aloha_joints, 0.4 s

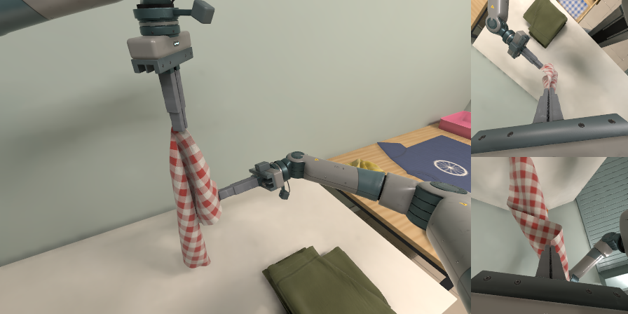R joints 68 43 -80 88 -19 60 -67, 582 -47 1124, -26 96 -9, -87 -19 46, 2. L joints 119 19 -86 87 117 -101 -40, 568 38 1354, 1 -3 -100, -92 39 -2, 2. Torso joints 805. Base. Head -9 34. Camera 145 -15 1548, 82 -13 -56, -16 -99 0
[2.071, 0.332, -1.504, 1.527, 2.041, -1.770, -0.700, 0.01, 1.184, 0.743, -1.404, 1.529, -0.328, 1.051, -1.162, 0.01, 0.805, 0.000, 0.000, 0.000, -0.157, 0.594]

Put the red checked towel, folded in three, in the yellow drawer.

[2.082, 0.398, -1.528, 1.615, 2.058, -1.670, -0.441, 0.00, 1.355, 0.814, -1.431, 1.524, -0.500, 1.171, -1.161, 0.00, 0.806, 0.000, 0.000, 0.000, -0.157, 0.596]
